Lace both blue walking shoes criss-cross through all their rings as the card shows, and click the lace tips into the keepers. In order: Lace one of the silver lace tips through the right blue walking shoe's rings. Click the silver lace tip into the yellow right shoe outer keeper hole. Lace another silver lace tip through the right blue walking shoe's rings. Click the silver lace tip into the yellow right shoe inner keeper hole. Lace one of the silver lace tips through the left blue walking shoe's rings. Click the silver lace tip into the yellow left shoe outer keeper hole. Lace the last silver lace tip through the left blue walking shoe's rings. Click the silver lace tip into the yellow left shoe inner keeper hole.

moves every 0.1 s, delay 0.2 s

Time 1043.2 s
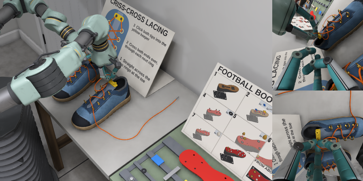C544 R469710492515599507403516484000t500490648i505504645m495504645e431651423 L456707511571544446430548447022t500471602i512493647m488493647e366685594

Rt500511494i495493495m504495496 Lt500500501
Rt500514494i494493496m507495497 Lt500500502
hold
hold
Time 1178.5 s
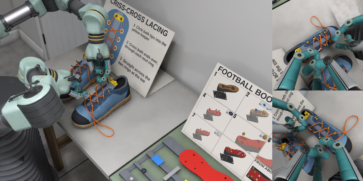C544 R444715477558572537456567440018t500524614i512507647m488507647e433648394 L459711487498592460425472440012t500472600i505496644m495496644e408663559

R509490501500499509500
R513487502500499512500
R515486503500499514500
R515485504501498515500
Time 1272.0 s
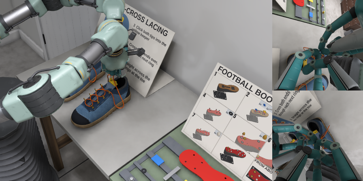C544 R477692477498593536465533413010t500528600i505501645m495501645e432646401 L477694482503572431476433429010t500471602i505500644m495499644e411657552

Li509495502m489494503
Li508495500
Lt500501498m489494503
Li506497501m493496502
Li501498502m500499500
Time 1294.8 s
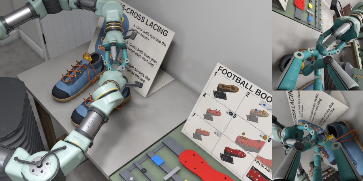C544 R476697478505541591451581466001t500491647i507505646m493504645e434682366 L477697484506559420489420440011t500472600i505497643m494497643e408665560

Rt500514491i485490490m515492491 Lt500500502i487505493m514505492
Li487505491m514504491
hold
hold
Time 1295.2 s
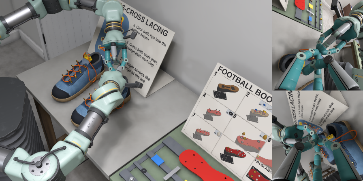C544 R476697478505541591451581466000t500492647i508504647m494503646e434682366 L477697484506559420489421440009t500472602i504499646m495499646e408665560

hold
hold
hold
hold
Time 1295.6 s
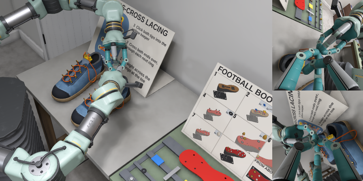C544 R476697478505541591451581466000t500492646i508504647m494503646e434682366 L477697484506559420489421440009t500472603i505499645m495499645e408665560

hold
hold
hold
hold
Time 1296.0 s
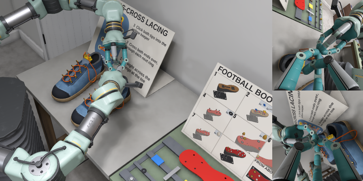C544 R476697478505541591451581466000t500492646i508504647m494503646e434682366 L477697484506559420489421440009t500472602i505499645m495499645e408665560

Li499499499m501499499
Lt500500498i509495502m491495502
Lt500500497i508495500m492495500
Li509496501m491496501
Li505497501m493497502
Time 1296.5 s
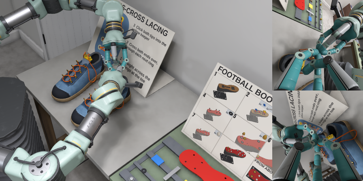C544 R476697478505541591451580466000t500492646i508504647m494503646e434682366 L477696484506559420489420440013t500472601i508497646m494497645e408665560

Lt500500501i501499501m497498502
Li499500501m501499501
Lt500500502i498500500m502500500
Lt500500502
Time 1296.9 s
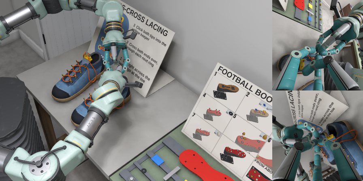C544 R476697478505541591451581466000t500492646i508504647m494503646e434682366 L477697483506559420489420440023t500472600i514493647m486493647e408665560

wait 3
Lt500500499
Lt500500498
Lt500500499
hold
Lt500500501
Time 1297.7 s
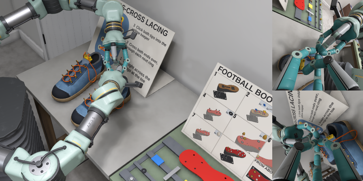C544 R476697478505541591451581466000t500493646i508504647m494503646e434682366 L477697484506559420489420440021t500472601i512493647m488493647e408665560

Lt500500501
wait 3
Lt500500499
Lt500500498
hold
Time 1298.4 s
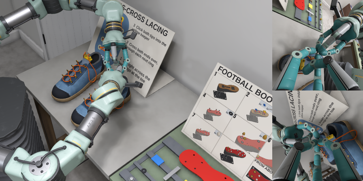C544 R476697478505541591451581466000t500493646i508504647m494503646e434682366 L477697484506559420489420440021t500472601i512493647m488493647e408665560

hold
Lt500500501
hold
Lt500500502
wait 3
Lt500500498
hold
hold
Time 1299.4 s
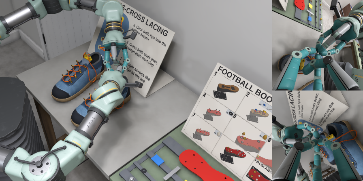C544 R476697478505541591451581466000t500493646i508504647m494503646e434682366 L477697484506559420489420440021t500472601i512493647m488493647e408665560

hold
Lt500500501
hold
Lt500500502
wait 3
Lt500500498
hold
hold
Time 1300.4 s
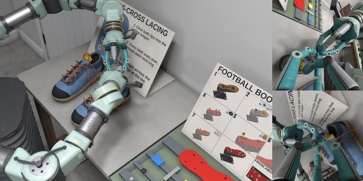C544 R476697478505541591451581466000t500493646i508504647m494503646e434682366 L477697484506559420489420440021t500472602i512493647m488493647e408665560

hold
hold
Lt500500501
Lt500500502
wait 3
Lt500500498
hold
hold
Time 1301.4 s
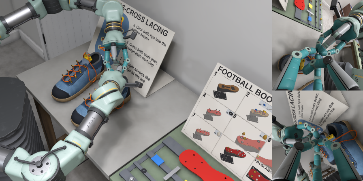C544 R476697478505541591451581466000t500493646i508504647m494503646e434682366 L477697484506559420489420440021t500472602i512493647m488493647e408665560

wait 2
Lt500500501
L499499500t500500502
L499499503
L498499508
L498499516500500499500
R499499500499500500500 L497497520500501497500t500500498
R499498501497500500500 L496494520501502492500
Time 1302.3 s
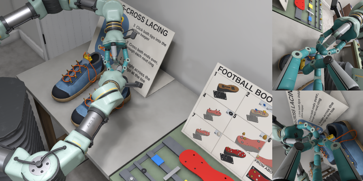C544 R476697478505541591451581466000t500493646i508504647m494503646e434682366 L477697484506559420489420440021t500472603i512493647m488493647e408665560

R498496503493499499500 L494491516501503488500
R498495505488499498500 L492489511502503483500
R497495506483498498500 L491489508503504480500
R497496507479498498500 L490489507504504478500t500500501
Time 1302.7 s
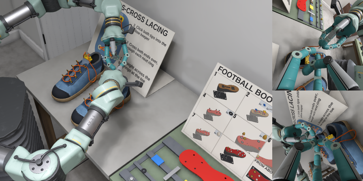C544 R476697478505544590451580464000t500493646i508504647m494503646e434680367 L476695491509559420483422440021t500472601i512493647m488493647e405665564

R498498507478497498500 L490491507504505477500t500500502
R498500508477497498500 L490493507505505477500e482499517
R498501508477497498500 L490494506505505478500
R497503508476497498500 L490495506506504478500
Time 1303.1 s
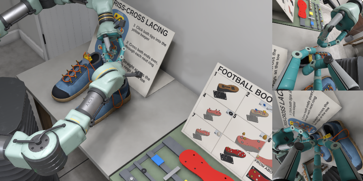C544 R476696480503562579454571447000t500493646i508504647m494503646e435668375 L474692494519559421462431439022t500471602i512493647m488493647e399665571

R497504508477497498500 L490496507507504478500t500500498
R497506509477496498500 L490497507507504478500
R498507509477496499500 L489499507508504479500
R498508509477496499500 L489500507508504479500
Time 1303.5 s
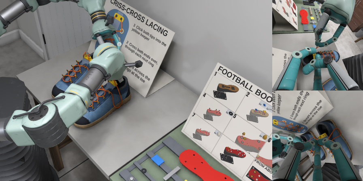C544 R475698483502580560458555428000t500493646i508504647m494503646e435657388 L471691496530557424443447437021t500472602i512493647m488493647e393665577

R498508509477496499500 L490501507509504479500
R497509509477496499500 L490503507509504479500t500500501
R497510508477496499500 L490504507510504479500t500500502
R497512508478496500500 L490506507510503480500
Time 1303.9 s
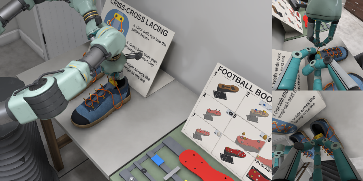C544 R475702485500593537462534414000t500493646i508504647m494503646e434650406 L469691499541555427430468436021t500471601i512493647m488493647e386666582

R498512507481496500500 L490507507511503480500
R497510505486497500500 L490508506512503480500
R498508503491498500500 L491509506512503481500t500500498e486501508
R498504500 L491511505513503481500t500501498e487501507
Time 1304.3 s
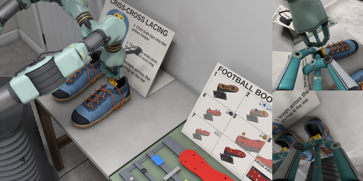C544 R475705487499599515466514407000t500493646i508504647m494503646e430649426 L466693502550552431423490437021t500472603i512493647m488493647e381668586

R498502499498500499500 L491513505513503481500e487502507
L491514505514502481500
L492516505513502482500
R498498498500500500500 L492519504512502484500t500499501
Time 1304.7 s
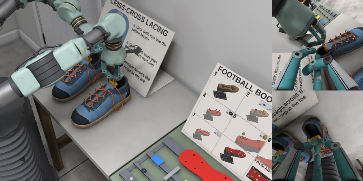C544 R474708489498600505468504405000t500493646i508504647m494503646e428651433 L464697505560549437422520441021t500472601i512493647m488493647e376668589

L493521504510502487500
L494520502508501491500t500499501
L495515501t500500501
L497508500
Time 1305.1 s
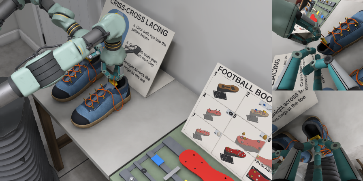C544 R474708489499600504468504405000t500493646i508504647m494503646e428651433 L462703507567545442426540446021t500472601i512493647m488493647e372671591

L498502499501500499500t500501499
Lt500500498
L499499499
hold
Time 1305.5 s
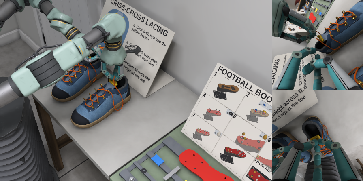C544 R474708489499600504468503405000t500493646i508504647m494503646e428651433 L461708508570544444428548449021t500472602i512493647m488493647e371674592

Lt500500501
hold
Lt500500502
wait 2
R498499497 L500499497
Lt500500498
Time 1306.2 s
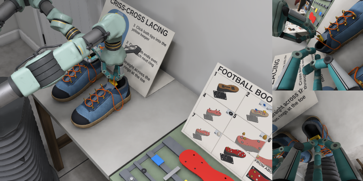C544 R474708489499600504468503405000t500493646i508504647m494503646e428651433 L461708508570544444429548449021t500472602i512493647m488493647e371675592

hold
hold
hold
hold
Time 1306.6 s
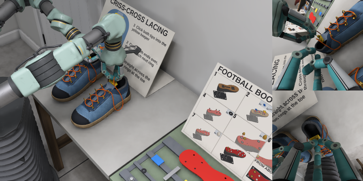C544 R474708488499600504468503405000t500493646i508504647m494503646e428651432 L461708508570544444429548449021t500472601i512493647m488493647e372675592

R498500499 Lt500500501
R498501499 Lt500500502
R498502499
R498503499
R498503499
R498503498 Lt500500498
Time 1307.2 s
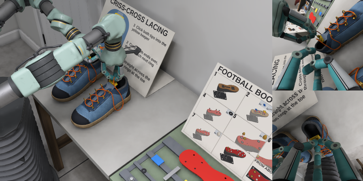C544 R474709488499600504468503405000t500493646i508504647m494503646e428651432 L461708508570544444429548449021t500472602i512493647m488493647e372675591

hold
hold
hold
hold
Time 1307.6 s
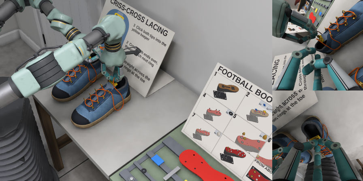C544 R474710489499600504468504405000t500493646i508504647m494503646e429652432 L461708508570544444429548449021t500472602i512493647m488493647e372675591

Lt500500501
Lt500500502
hold
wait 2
R499501499 Lt500500498
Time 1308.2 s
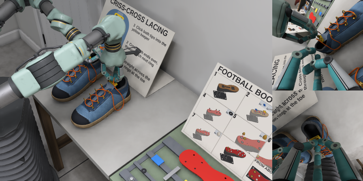C544 R474710488499600504468504405000t500493646i508504647m494503646e429652432 L461708508570544444429548449021t500472603i512493647m488493647e372675591

R499502499
R499503498
R499503498
R499503498
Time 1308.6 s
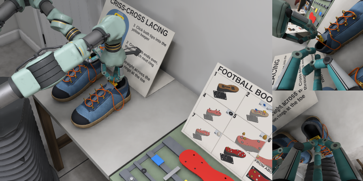C544 R474710489499600504468504405000t500493646i508504647m494503646e429652432 L461708508570544444429548449021t500472601i512493647m488493647e372675591

R499504499 Lt500500501
Lt500500502
hold
hold
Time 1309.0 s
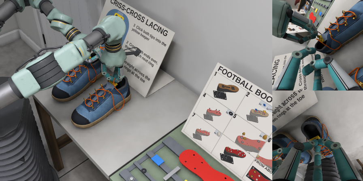C544 R474710488499600504468504405000t500493646i508504647m494503646e429652432 L461708508570544444429548449021t500472601i512493647m488493647e372675591

hold
Lt500500498
hold
R498503498
R498504498
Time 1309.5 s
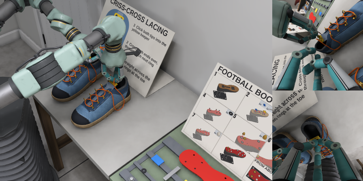C544 R474710488499600504468504405000t500493646i508504647m495503646e429652432 L461708508570544444429548449021t500472601i512493647m488493647e372675591

R498505498
Lt500500501
R499506499 Lt500500502
R499507499t500501500i494498496m502498497
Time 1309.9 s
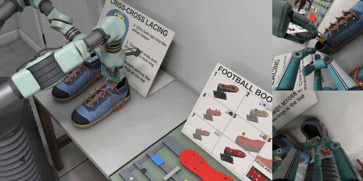C544 R474711488499600504467504406000t500493646i508504647m495503646e429652432 L461708508570544444429548449021t500472601i512493647m488493647e372675591

R499508499i491496494m503498496
Rt500503500i489496493m504497496
R498507499t500505498i485494490m506496495 Lt500500498
Rt500508496i484494490m509496495
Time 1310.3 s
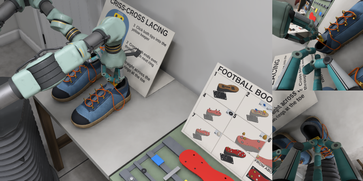C544 R474711488499600505467504406000t500492647i508504646m494503645e429652432 L461708508570544444429548449021t500472603i512493647m488493647e372675591

R498504498t500511494m511496496
hold
hold
Rt500503498i497497499m503500499 Lt500500501
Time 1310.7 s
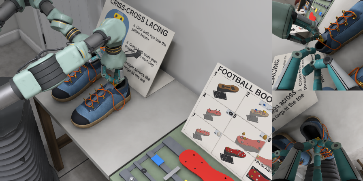C544 R474713489499600504468504405000t500491647i506504644m494502644e429653432 L461708508570544444429548449021t500472601i512493647m488493647e372675591

Rt500505497i496495499m505500499 Lt500500502
Rt500508495i494494498m506500498
Rt500511494i492492498m509500497
Rt500514492i492492497m511499496
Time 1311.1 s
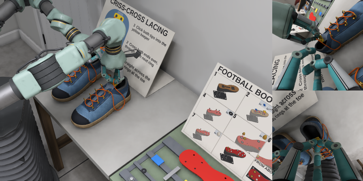C544 R474713489499600504468504405000t500490647i506504645m494503645e429653431 L461708508570544444429548449022t500471602i512493647m488493647e372675591

Rt500516491i491491496m512498494 Lt500500498
R498502499
R498501499
R498500499t500505498i499498497m501497498
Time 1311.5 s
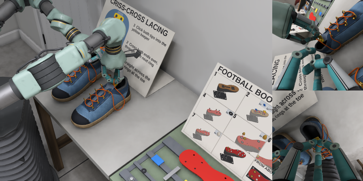C544 R474712488499600504468504405000t500491647i505503646m495505646e429653431 L461708508570544444429548449021t500472601i512493647m488493647e372675591

R498498499t500508497i500499498m501495498
R498497498t500511495i501499497 Lt500500501
R498496498t500513493i498497496m503493496 Lt500500502
R498496498t500514492i495494495m504490495
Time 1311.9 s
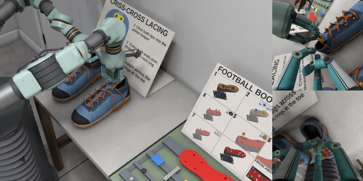C544 R474712489499600504468503405000t500491647i507504645m495505646e429653432 L461708508570544444429548449021t500472601i512493647m488493647e372675591

Rt500514491i491492494m506488492
hold
R499497498 Lt500500498
Rt500501499i494496499m505496498
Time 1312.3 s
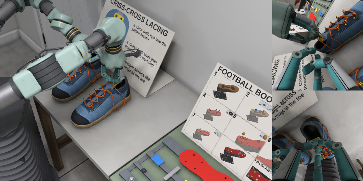C544 R474712489499600504468503405000t500493646i507504644m494504645e429653432 L461708508570544444429548449021t500472603i512493647m488493647e372675591

Ri493495500m507495498
Rt500504499m509493497
Rt500508497i490494497m511492495
Rt500512495i488493493m512492492 Lt500500501
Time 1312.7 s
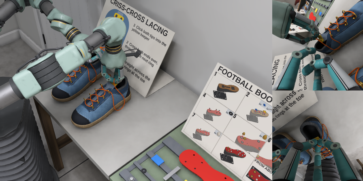C544 R474712488499600504468503405000t500490647i506503647m494504646e429653432 L461708508570544444429548449021t500472601i512493647m488493647e372675592

Rt500515492i489495493 Lt500500502
Rt500497496i505503499m496501498
Rt500493496i507505500m492504500
Rt500493496i508504500m492503500
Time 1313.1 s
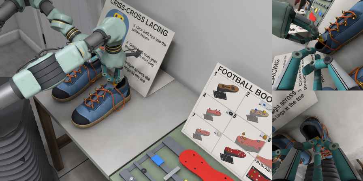C544 R474712488499600504468503405000t500490648i506503647m494503647e429652432 L461708508570544444429548449022t500471602i512493647m488493647e372675592

Rt500491500i508504501m492504501 Lt500500498
Rt500497503i503502500m497502501 Lt500501498
Rt500501503i500501500m500501501
Rt500504502i498500500
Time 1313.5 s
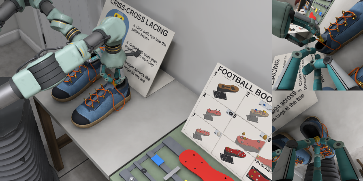C544 R474711488499600504468504405018t500481644i515508647m486507646e429652432 L461708508570544444429548449021t500472601i512493647m488493647e372675592

hold
Lt500499501
hold
Lt500499502
Lt500500501
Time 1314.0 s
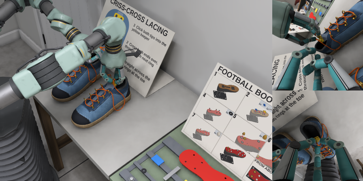C544 R474711488499600504468504405015t500484647i513508647m486507647e429652432 L461708508570544444429548449021t500472601i512493647m488493647e372675592

hold
Lt500500498
L499498499t500500498
R498497499 L497495500
R498495499 L495491502
R498489499 L492485504t500500501
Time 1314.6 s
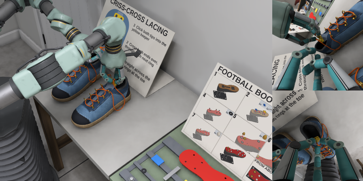C544 R474711488499600504468503405015t500484647i513508647m486507647e429652432 L461708508570544444429548449021t500472601i512493647m488493647e372675592

R498484498 L489478506
R499475496 L486473507t500500502
R500467493 L484469506
R501460487 L481466502e483483503
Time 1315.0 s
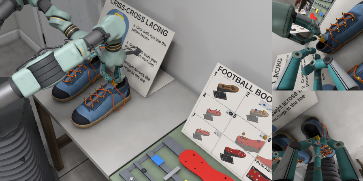C544 R474710489499600504468504405015t500484647i513508647m486507647e428651432 L460705509570544444429548449021t500472601i512493647m488493647e369673592

R501457481 L479462498
R503458470 L477459495t500500498
R504461460 L476456492
R505463453 L476455491
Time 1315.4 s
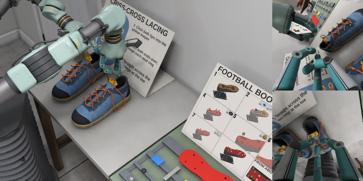C544 R475699487499600504468503405015t500484647i513508647m487507647e426647433 L455695511570544444429548449021t500472603i512493647m488493647e363668594

R505465450 L476456490
R505466449 L476457491
R504467451 L477460492t500500501
R503473459 L482469494t500500502
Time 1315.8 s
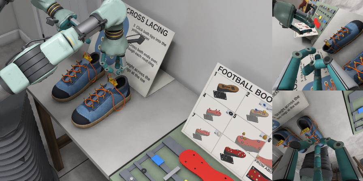C544 R477685472499600504468504405015t500484647i513508647m487507647e425639424 L446679509570544444429548449021t500472601i512493647m488493647e359663594

R502480470 L488478495
R501488482 L494488497
L497494498
Lt500500498
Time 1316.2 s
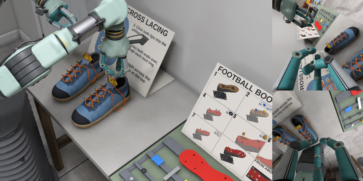C544 R479675458499600504468504405015t500484647i513508647m487507647e424634415 L440668507570544444429548449021t500471602i512493647m488493647e356659593

hold
hold
hold
hold
Lt500500501
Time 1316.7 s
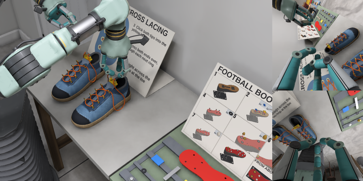C544 R479674456499600504468504405015t500484647i513508647m487507647e423633415 L439667507570544444429548449021t500472601i512493647m488493647e356658593

Lt500500502
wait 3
Lt500500498
hold
hold
